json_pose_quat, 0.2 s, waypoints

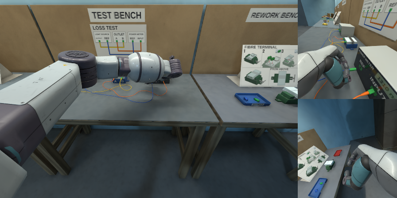R 759 -402 283, 70 33 -64, 42 -91 0, 9, tips 24 37 133, 26 79 135, 9 54 92. L 944 405 43, 54 29 -79, 46 -89 0, 0, tips 25 -47 133, 29 -67 136, 9 -56 79. Base. Camera 255 43 446, 71 40 -58, 49 -87 0
{"right": {"position": [0.759, -0.402, 0.283], "rotation": [0.091, -0.883, -0.197, -0.415], "gripper": 0.009, "thumb": [0.024, 0.037, 0.133], "index": [0.026, 0.079, 0.135], "middle": [0.009, 0.054, 0.092]}, "left": {"position": [0.944, 0.405, 0.043], "rotation": [0.078, -0.919, -0.226, -0.315], "gripper": 0.000, "thumb": [0.025, -0.047, 0.133], "index": [0.029, -0.067, 0.136], "middle": [0.009, -0.056, 0.079]}, "base": [0.000, 0.000, 0.000]}

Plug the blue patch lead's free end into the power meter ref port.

{"right": {"position": [0.759, -0.402, 0.284], "rotation": [0.092, -0.883, -0.198, -0.416]}, "left": {"position": [0.949, 0.408, 0.043], "rotation": [0.079, -0.918, -0.224, -0.318], "thumb": [0.026, -0.052, 0.131], "index": [0.029, -0.061, 0.132]}}
